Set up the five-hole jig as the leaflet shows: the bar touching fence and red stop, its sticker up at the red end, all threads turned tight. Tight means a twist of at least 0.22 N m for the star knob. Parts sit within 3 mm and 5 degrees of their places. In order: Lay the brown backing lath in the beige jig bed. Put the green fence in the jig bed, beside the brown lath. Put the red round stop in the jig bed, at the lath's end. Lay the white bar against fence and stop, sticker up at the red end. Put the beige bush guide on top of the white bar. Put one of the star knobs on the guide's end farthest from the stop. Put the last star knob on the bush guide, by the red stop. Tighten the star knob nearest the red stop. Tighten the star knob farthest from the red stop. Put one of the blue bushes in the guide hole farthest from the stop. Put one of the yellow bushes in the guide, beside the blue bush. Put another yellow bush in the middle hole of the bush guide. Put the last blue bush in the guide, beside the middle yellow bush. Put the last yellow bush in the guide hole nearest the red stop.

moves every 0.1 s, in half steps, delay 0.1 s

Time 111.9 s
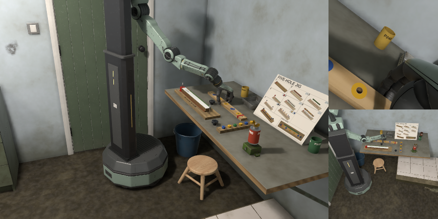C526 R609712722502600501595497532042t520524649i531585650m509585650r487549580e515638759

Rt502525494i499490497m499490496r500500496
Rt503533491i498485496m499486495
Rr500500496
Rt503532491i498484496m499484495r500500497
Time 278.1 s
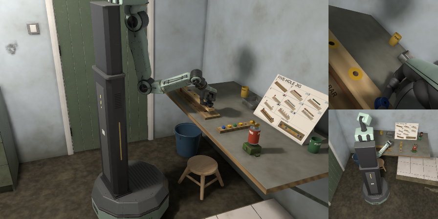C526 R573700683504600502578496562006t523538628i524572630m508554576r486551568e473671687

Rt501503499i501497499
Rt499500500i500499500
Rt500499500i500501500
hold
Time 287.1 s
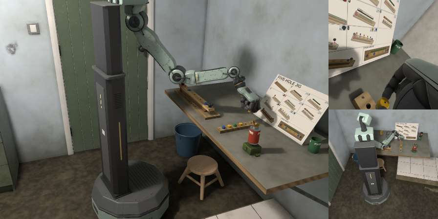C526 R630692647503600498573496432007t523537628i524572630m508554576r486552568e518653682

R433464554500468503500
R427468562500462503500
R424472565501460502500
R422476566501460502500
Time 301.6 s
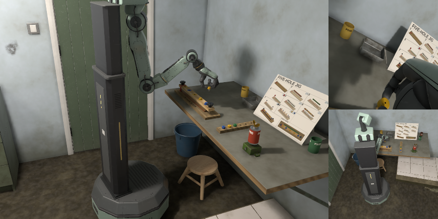C526 R573678699503600499600497504006t522538628i524572630m508554575r487552568e470672693

R440512585503468500500
R445524578503470500500
R451536570503472503500
R465548552501478502500
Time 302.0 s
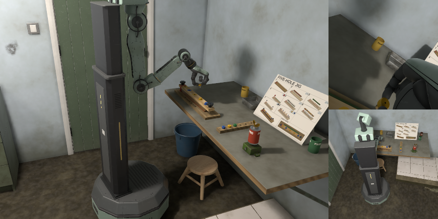C526 R562681715504600499597497525006t522538628i524572630m508554575r487552568e462672693

R478556533503486500500
R490552516
R497538505
R500520500
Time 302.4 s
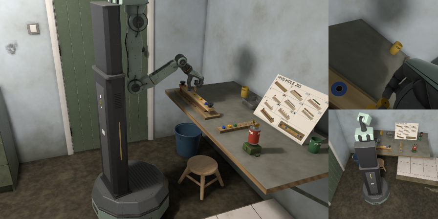C526 R557691723503600500593497536006t522538628i524572630m508554575r487552568e453672691

R500508500500500500500
hold
hold
R499502498
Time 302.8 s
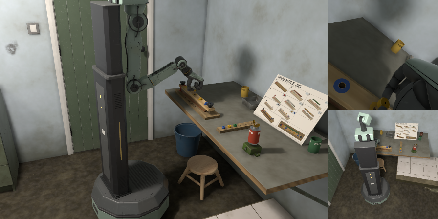C526 R557694724503600501593497536006t522538628i524572630m508554575r487552568e452672691

R500506497
R500508497
R500508500
R500506500
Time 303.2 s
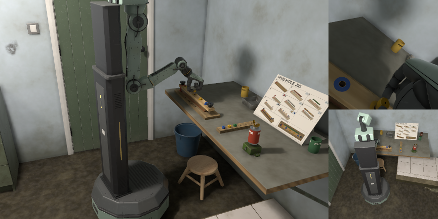C526 R557696723503600501593497536006t522538628i524572630m508554575r487552568e451672691

R500506500
R500506500
R500504500
hold
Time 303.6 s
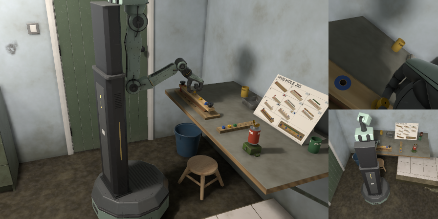C526 R557697723503600501593497536006t522538628i524572630m508554575r487552568e450672691

hold
R500506500
R500510500
R500512500
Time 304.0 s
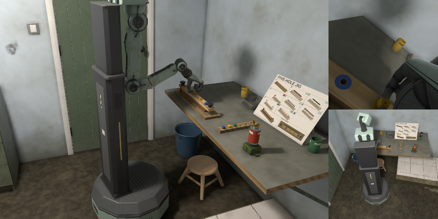C526 R557698723503600501593497536006t522538628i524572630m508554575r487552568e450672691

R497510500499500498500
R497506500
hold
hold
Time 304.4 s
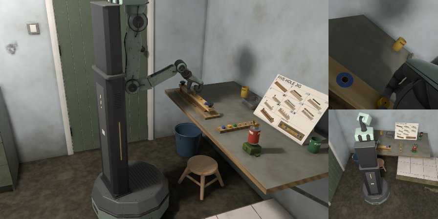C526 R557700723503600500593497536006t522538628i524573630m508554575r487552568e449672690

hold
Rt501503499i501496499
Rt499500500i500499500
Rt500499500i500501500
R500500500
Rt500499499i500501499
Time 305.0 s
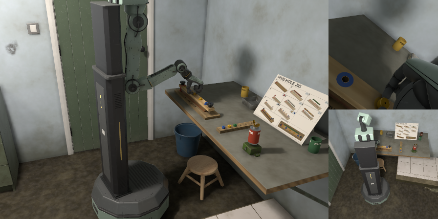C526 R557700723503600500593497536008t522537629i524574631m508554575r487552568e449672690

Rt500498500
Rt500495500i499505499m500500501r500500501
Rt500494501i499508500m500499506r500498505
Rt500496500m500498509r500499506
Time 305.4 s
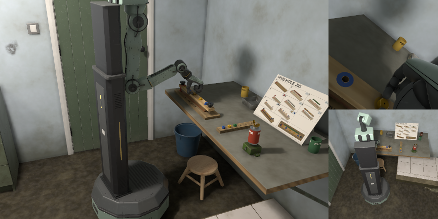C526 R557700723503600500593497536013t522533628i523577630m508554576r487552568e449672690

Rm500498509r500499506
Rm500500507r500499506
Rm500501505r500498505
Rr500498504
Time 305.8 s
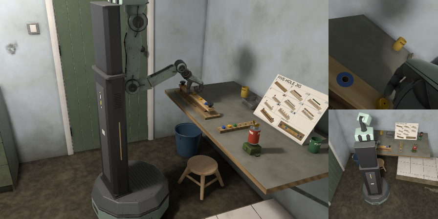C526 R557700723503600500593497536018t522530628i523582630m508551586r487550576e449672690

hold
Rm500500501
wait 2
R500482500
R500464500
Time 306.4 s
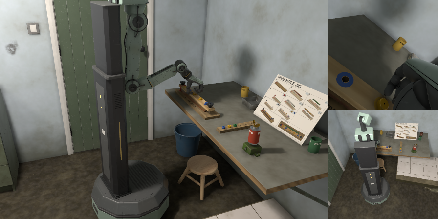C526 R557700723503600500593497536018t522530628i523583630m508552589r487548579e449672690

R502446493498502501500
R505436483498506501500
R514436463500514500500
R522442441501522502500
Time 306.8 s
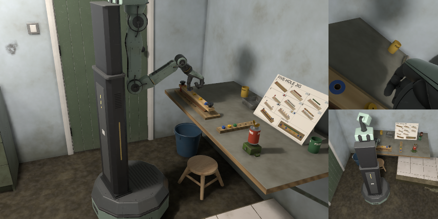C526 R557689721503600500594497534018t522530628i523583630m508552590r487548579e454672692

R528454420501528502500
R531466408498532501500
R534478403498534501500
R535484400500536500500
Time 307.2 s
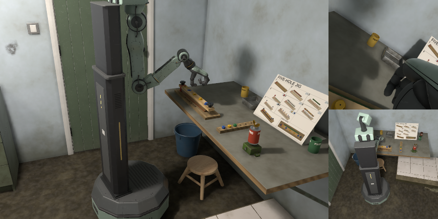C526 R564677702503600500599497511018t522530628i523583630m508552590r487548579e465672693

R535490400498536501500
R535494400497538500500
R536498399497538500500
R535500397497538500500
